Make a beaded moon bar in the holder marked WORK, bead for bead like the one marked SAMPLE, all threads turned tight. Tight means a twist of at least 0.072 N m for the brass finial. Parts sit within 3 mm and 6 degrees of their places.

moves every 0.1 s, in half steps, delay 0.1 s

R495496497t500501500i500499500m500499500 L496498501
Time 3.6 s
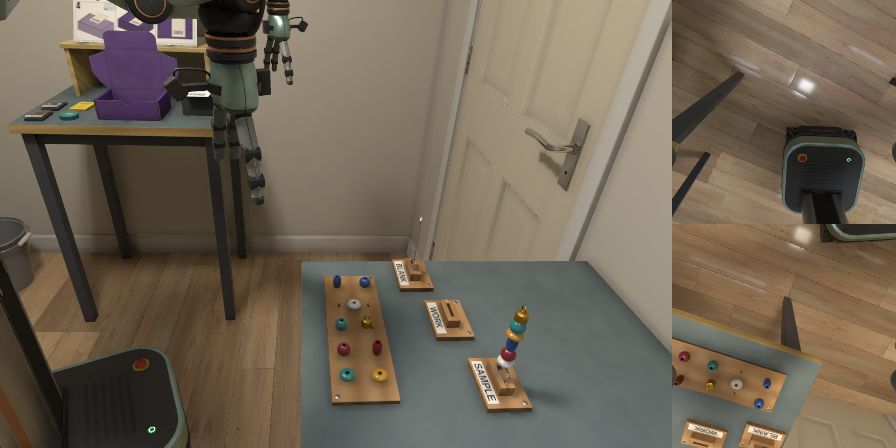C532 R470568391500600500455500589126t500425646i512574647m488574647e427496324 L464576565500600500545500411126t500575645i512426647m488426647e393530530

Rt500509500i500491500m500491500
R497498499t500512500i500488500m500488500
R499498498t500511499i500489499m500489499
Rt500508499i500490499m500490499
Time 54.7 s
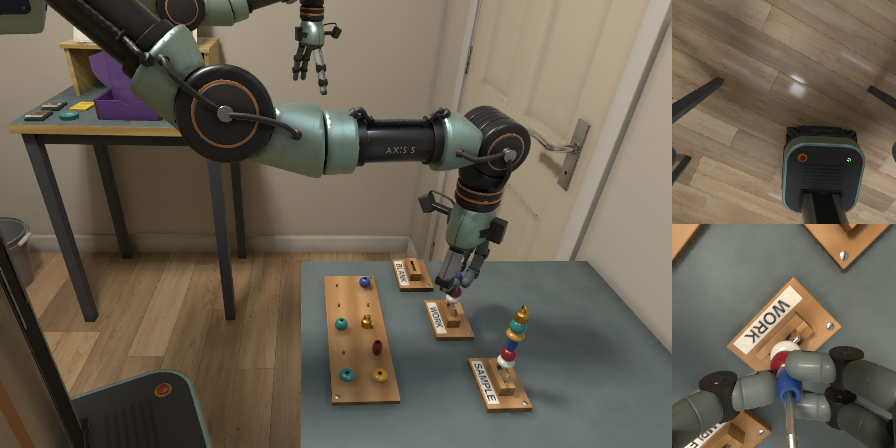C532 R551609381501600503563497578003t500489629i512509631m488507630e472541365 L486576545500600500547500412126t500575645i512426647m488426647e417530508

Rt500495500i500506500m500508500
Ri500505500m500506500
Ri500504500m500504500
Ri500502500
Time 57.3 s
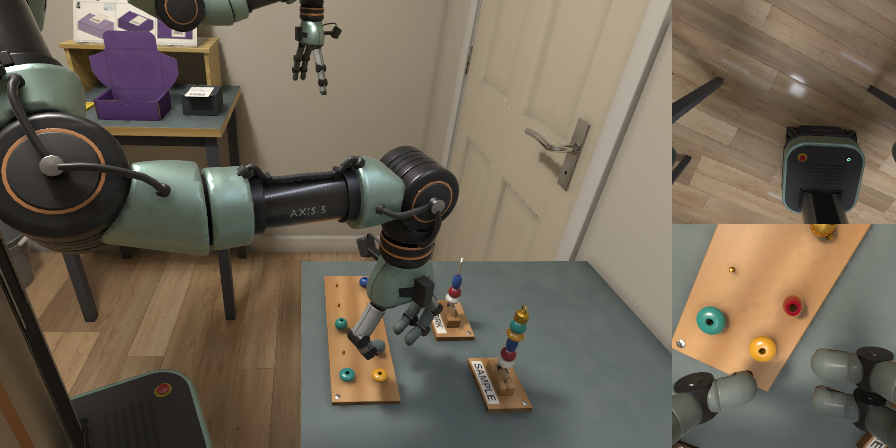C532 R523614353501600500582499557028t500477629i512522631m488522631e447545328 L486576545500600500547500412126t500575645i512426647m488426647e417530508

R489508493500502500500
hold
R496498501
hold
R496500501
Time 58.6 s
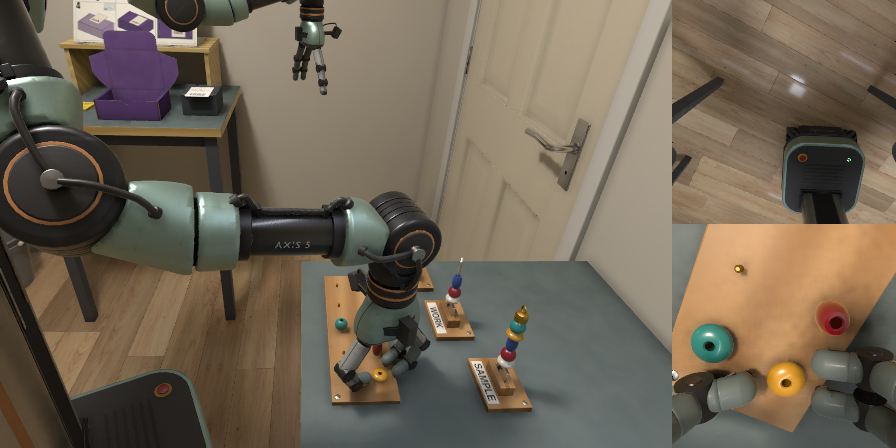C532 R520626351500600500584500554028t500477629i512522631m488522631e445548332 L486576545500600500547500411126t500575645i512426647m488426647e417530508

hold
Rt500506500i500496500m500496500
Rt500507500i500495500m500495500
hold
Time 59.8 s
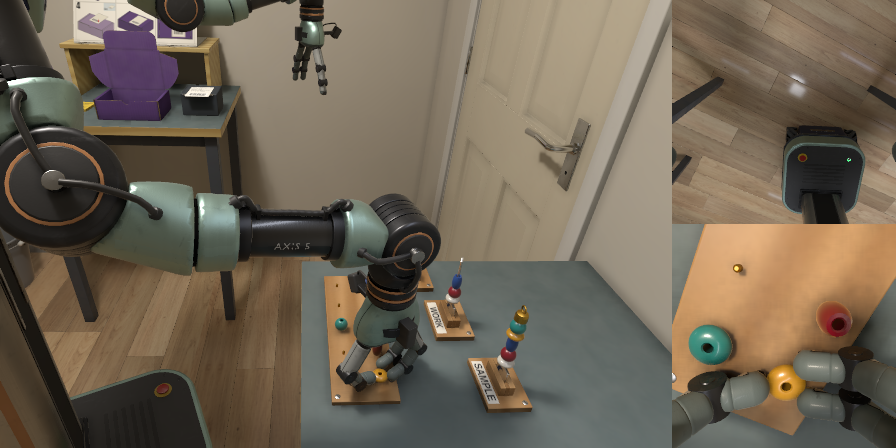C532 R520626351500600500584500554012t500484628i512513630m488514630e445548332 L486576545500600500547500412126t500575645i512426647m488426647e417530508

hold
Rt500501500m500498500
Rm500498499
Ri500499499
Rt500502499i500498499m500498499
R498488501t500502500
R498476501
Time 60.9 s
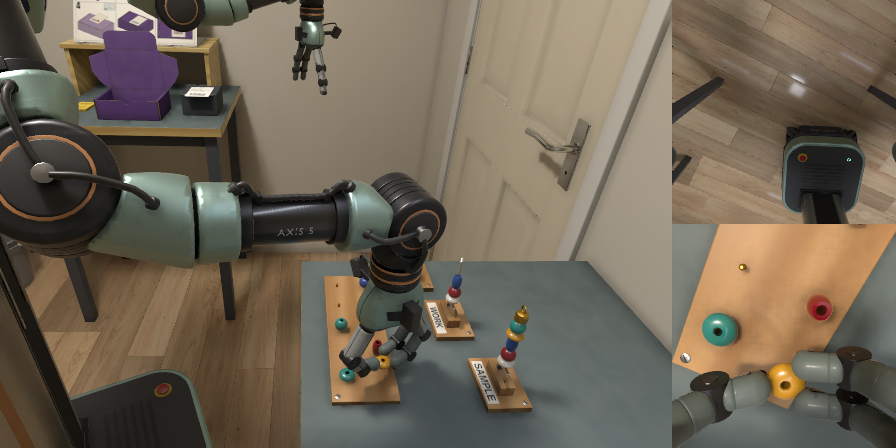C532 R521617352500600500584500554011t500485629i512512630m488513630e446546328 L486576545500600500547500412126t500575645i512426647m488426647e417530508

R566408563t500503499
R572408570i500498499
R575422573
R572444570
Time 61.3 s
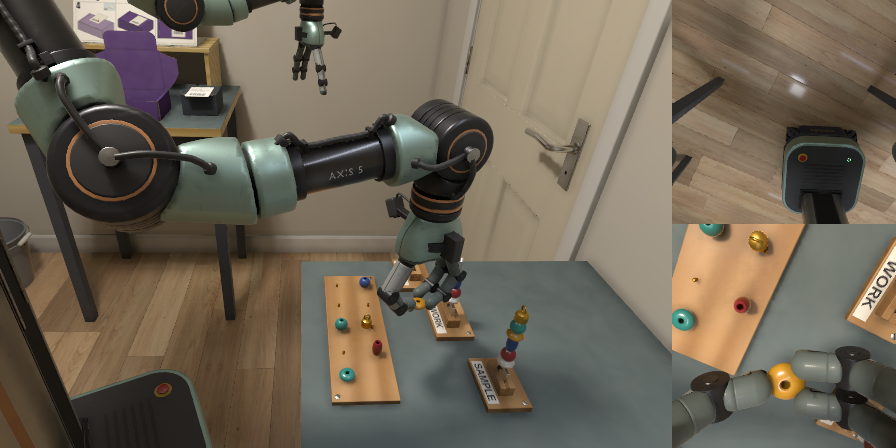C532 R534599363500600500584500554010t500485629i512512630m488513630e458545339 L486576545500600500547500412126t500575645i512426647m488426647e417530508

R564468564
R558486558
R542498541m500496499
R527500527t500504498i500497498
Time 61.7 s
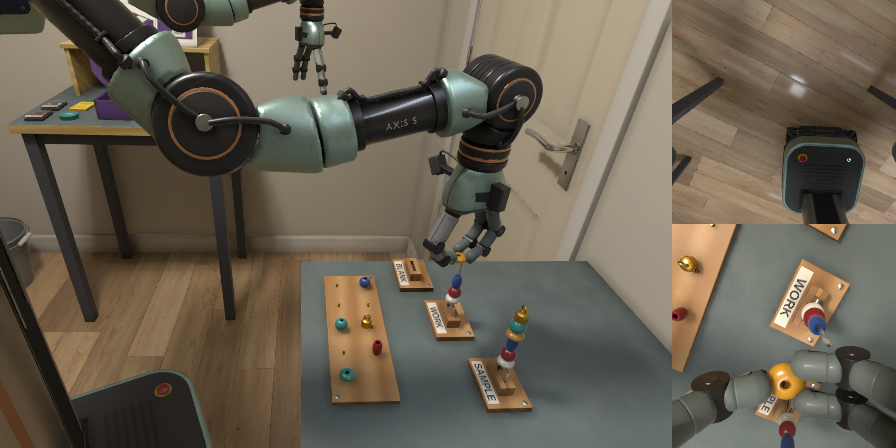C532 R548592376499600500584501554010t500485629i512512630m488513630e471540359 L486576545500600500547500411126t500575645i512426647m488426647e417530508

R510500512
Rm500496498
hold
hold
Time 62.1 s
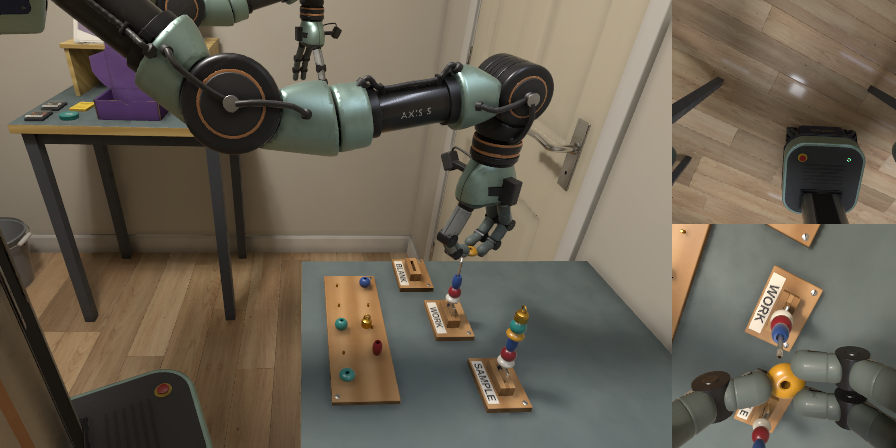C532 R552593380500600500584500554010t500485629i512512630m488512631e474538364 L486576545500600500547500411126t500575645i512426647m488426647e416530508

hold
hold
R496498501
R492502502
R489504505502500499500
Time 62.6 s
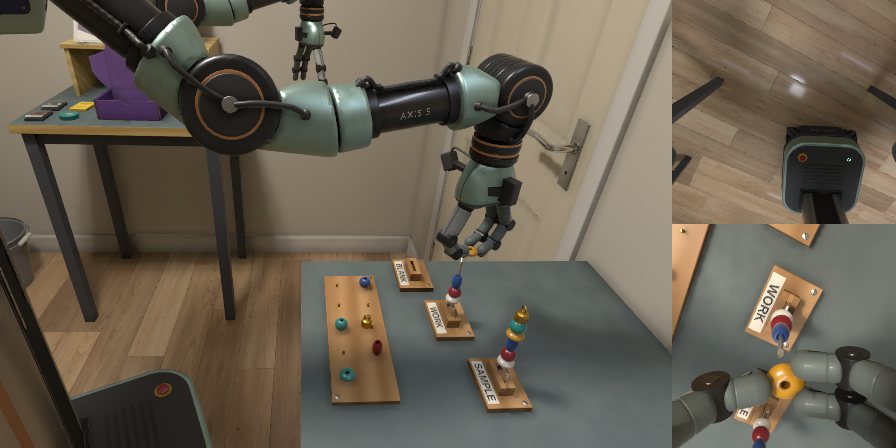C532 R552593380500600500584500554010t500485629i512512630m488512631e474538364 L486576545500600500547500412126t500575645i512426647m488426647e417530508

R489506505
R491506505
R493506504
R495504504
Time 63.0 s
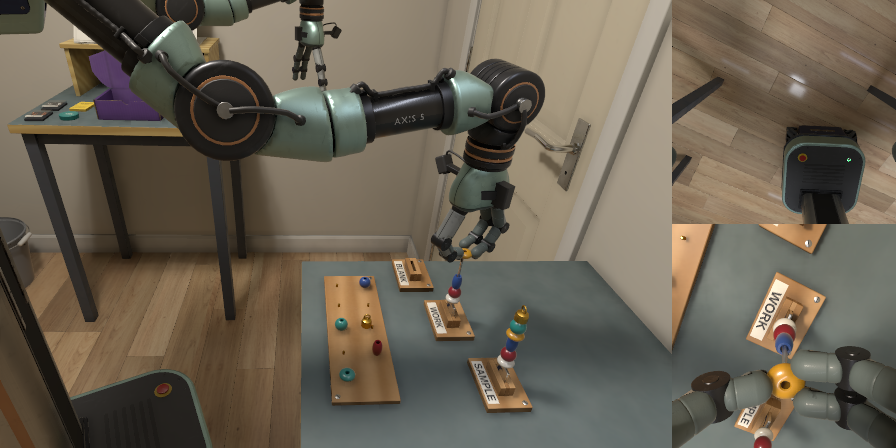C532 R551595381500600500584500554010t500485629i512512630m488512631e472539364 L486576545500600500547500412126t500575645i512426647m488426647e417530508

R496506501
R497508499
R497508499
R496508501
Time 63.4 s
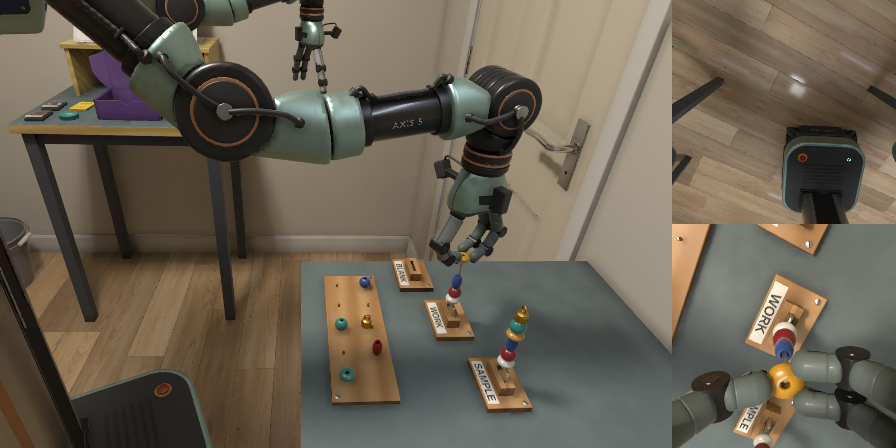C532 R551597381500600500584500554010t500485629i512512630m488512631e472540364 L486576545500600500547500412126t500575645i512426647m488426647e417530508

R496508501
R496508499
R498508501
R496510501
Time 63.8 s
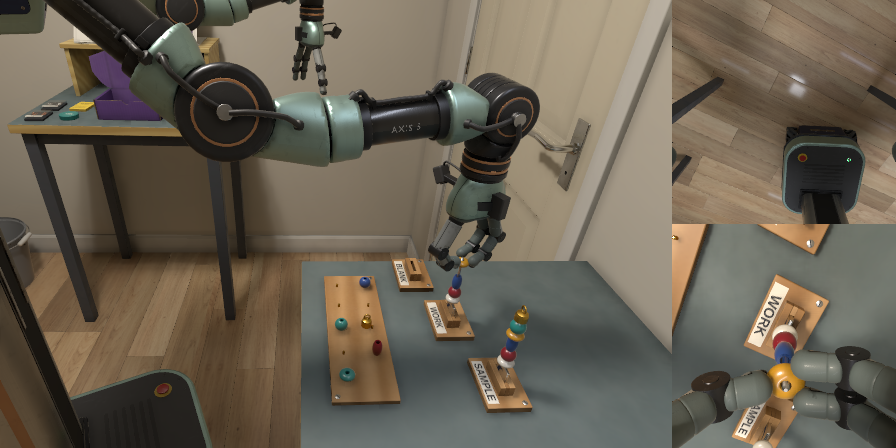C532 R551599381500600500584500554010t500485629i512512630m488512631e472540364 L486576545500600500547500412126t500575645i512426647m488426647e417530508

R496508501
R496508499
R497508499
R498508501
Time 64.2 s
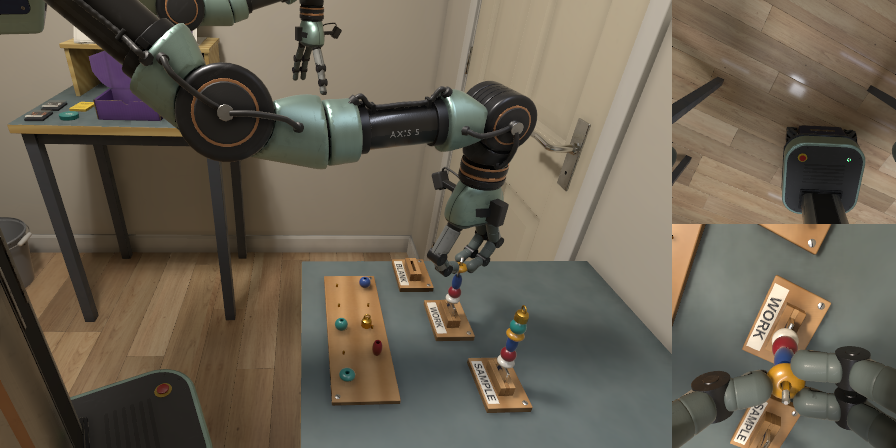C532 R550602381500600500584500554010t500485629i512512630m488512631e472540365 L486576545500600500547500412126t500575645i512426647m488426647e417530508

R496508501
R496508501t500503499i500497499
Rt500501500i500499500m500499500
Rt500499500i500501500m500501500
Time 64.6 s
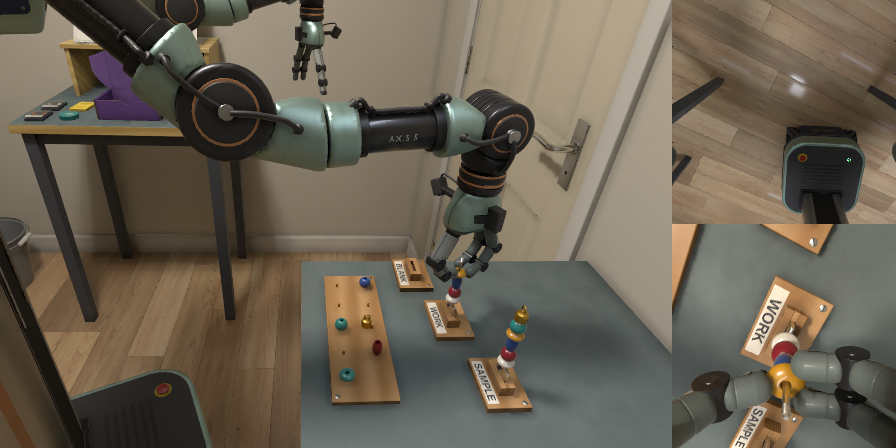C532 R550604381500600500584500554010t500485629i512512630m488512631e472540365 L486576545500600500547500412126t500575645i512426647m488426647e417530508

Rt500498500i500502500m500502500
R497498499t500497500i500504500m500503500
Rm500503500
Ri500503500m500503500
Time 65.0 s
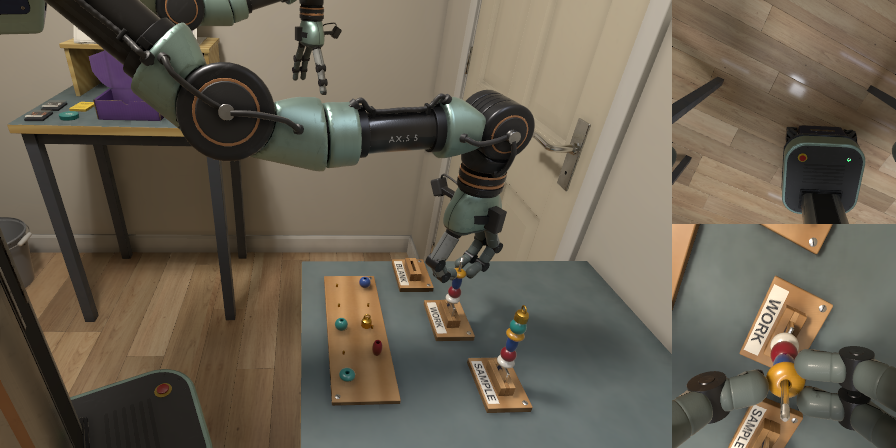C532 R551604381500600501584500554015t500483630i512514631m488515631e472540365 L486576545500600500547500412126t500575645i512426647m488426647e417530508

hold
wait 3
R496484499t500498500i500503500m500502500
R496468499t500496500i500504500m500504500
R496448499i500504500
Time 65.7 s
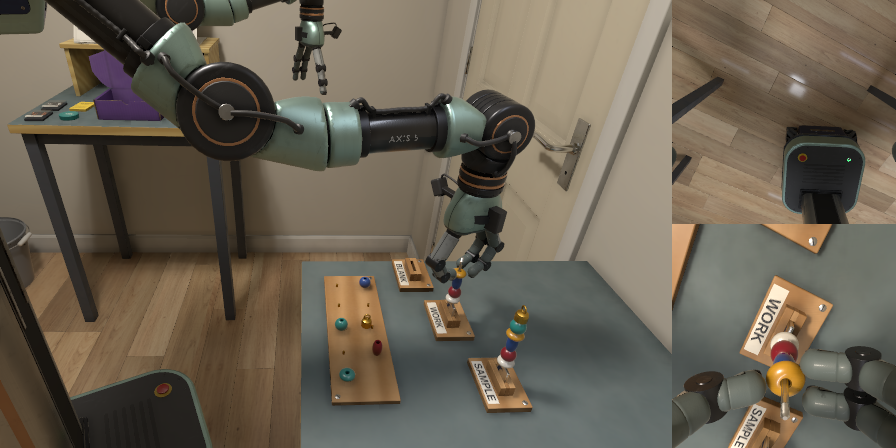C532 R551602381500600500584500554020t500481630i512518631m488518631e472540365 L486576545500600500547500412126t500575645i512426647m488426647e417530508

R489438499500498500500
R471448494500492500500
R446468489501484502500
R419498483501476502500
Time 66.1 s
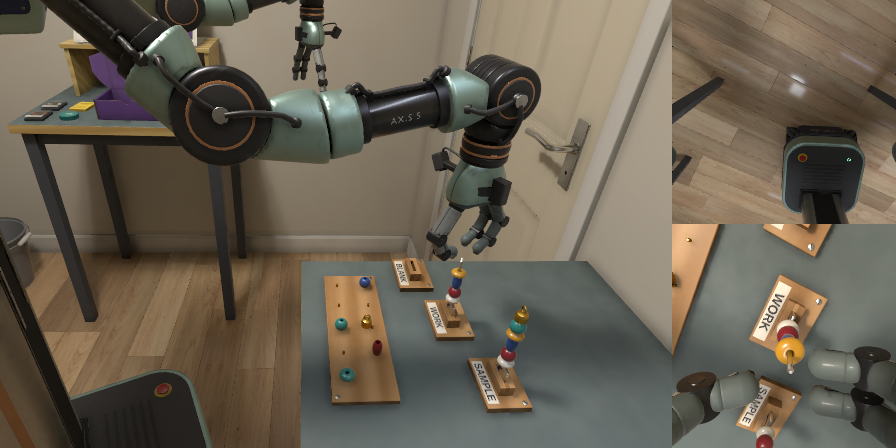C532 R548592381501600500583499556026t500478629i512521631m488521631e470541361 L486576545500600500547500412126t500575645i512426647m488426647e417530508

R399518479500468500500
R393546479500464500500
R400566483501462502500
R405578483501464502500
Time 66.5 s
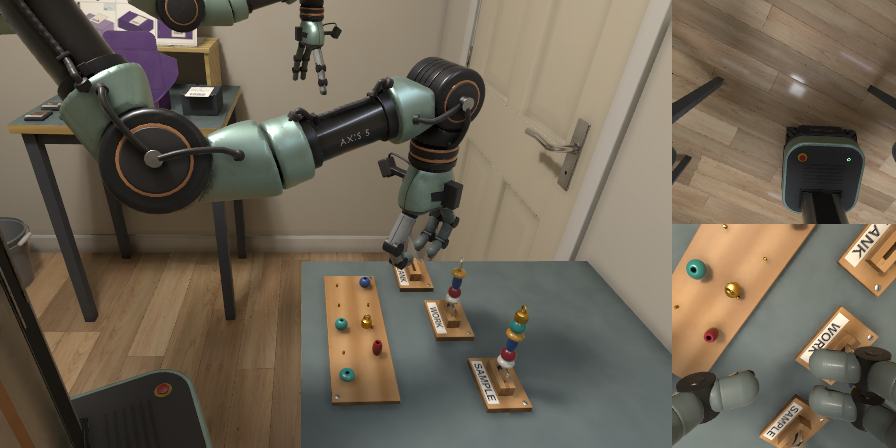C532 R530596377501600500569499572026t500478630i512521631m488521631e457549347 L486576545500600500547500412126t500575645i512426647m488426647e417530508

R414574487501466502500
R429562488500472500500
R443550490500478500500
R460532491500484500500
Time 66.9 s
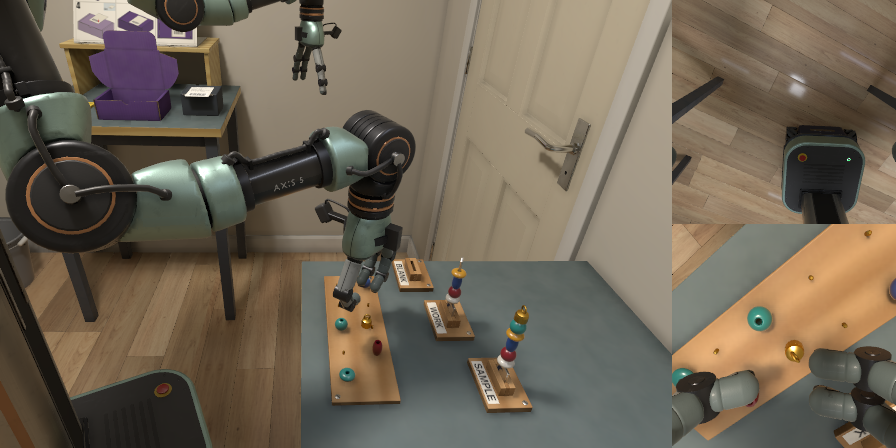C532 R513611374500600500550500587026t500478630i512521631m488521631e441554338 L486576545500600500547500412126t500575645i512426647m488426647e417530508

R475518495500490500500
R487508498
hold
hold
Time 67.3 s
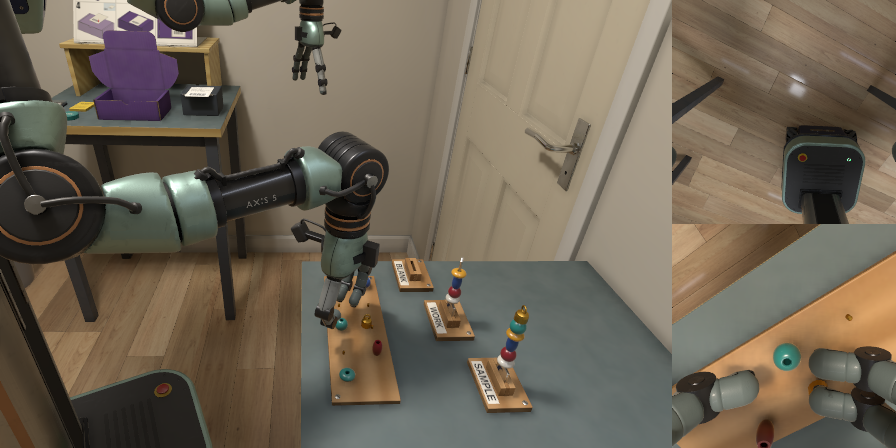C532 R507616373500600500543500590026t500478630i512521631m488521631e436555336 L486576545500600500547500412126t500575645i512426647m488426647e417530508

hold
R500508500
R501520502
R501532502
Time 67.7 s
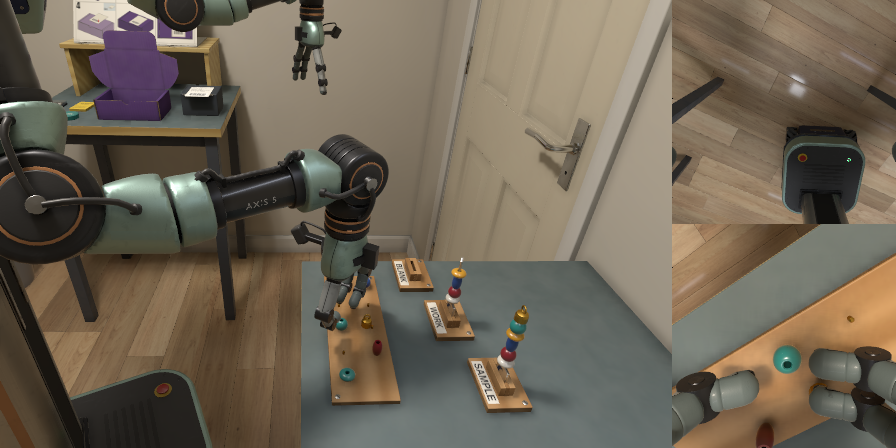C532 R507618373500600500543500590026t500478630i512521631m488521631e436555336 L486576545500600500547500412126t500575645i512426647m488426647e417530508

R500536500
R499530498
R497518499
hold
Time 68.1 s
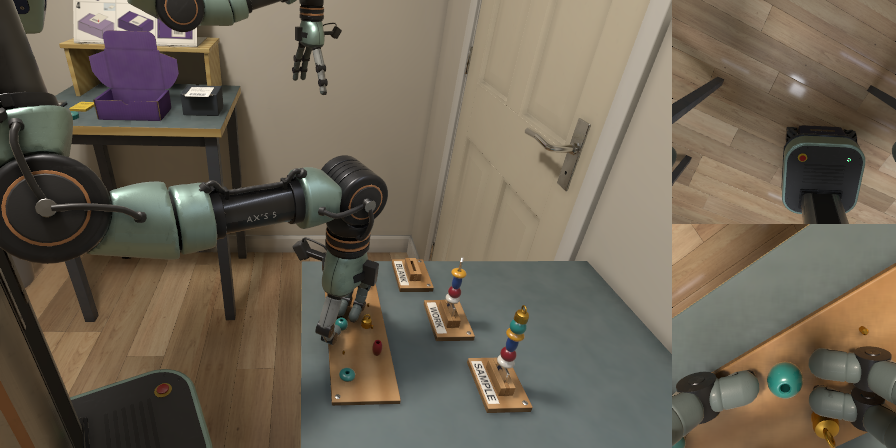C532 R508625373500600500543500590026t500478630i512521631m488521631e436557340 L486576545500600500547500411126t500575645i512426647m488426647e417530508

hold
R498498501
Rt500506500i500495500m500494500
hold
Rt500505500i500495500m500494500
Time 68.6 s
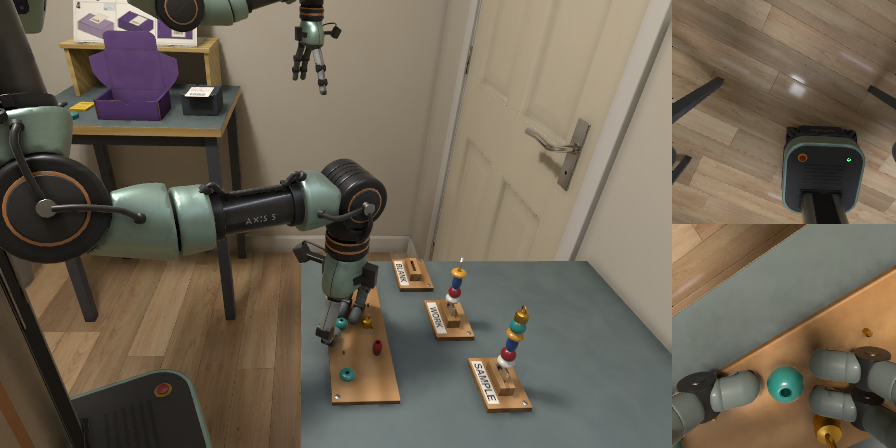C532 R508625373500600500543500590024t500479630i512520631m488520631e436557340 L486576545500600500547500411126t500575645i512426647m488426647e417530508

Rt500503500i500495500m500494500
Rt500502500i500495500m500494500
Rt500500499i500495500m500494500
Rt500498500i500495500m500499499
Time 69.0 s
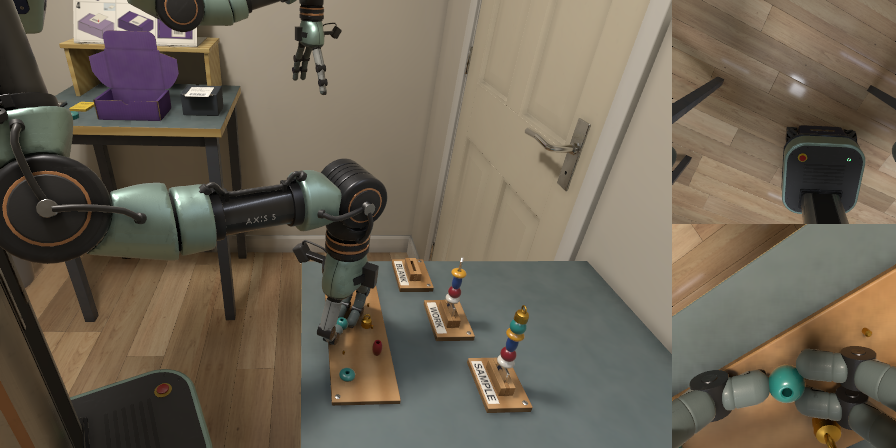C532 R508625373500600500543500590012t500484630i512514631m488512631e436557340 L486576545500600500547500412126t500575645i512426647m488426647e417530508

Rt500501499i500499499m500499498
Rt500504498i500499499m500498498
Rt500505498m500497499
Ri500499499
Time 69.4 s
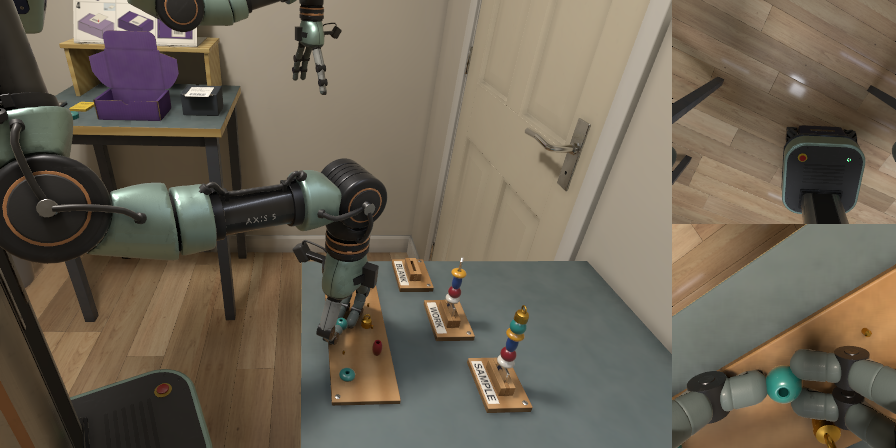C532 R508625373500600500543500590011t500484629i512512631m488511630e436557340 L486576545500600500547500412126t500575645i512426647m488426647e417530508

Ri500497499m500496499
Ri500497498
hold
Rt500504498
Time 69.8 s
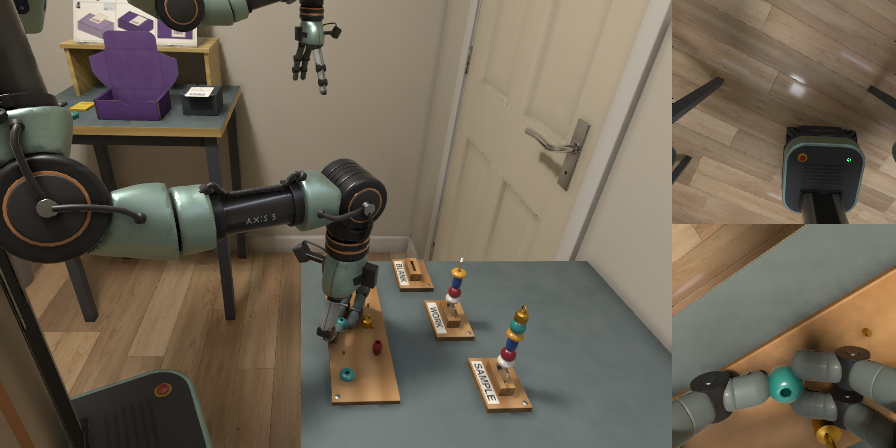C532 R508625373500600500543500590010t500485629i512512631m488511631e436557340 L486576545500600500547500412126t500575645i512426647m488426647e417530508

R498494501
R498486501
R497470499
R497454499
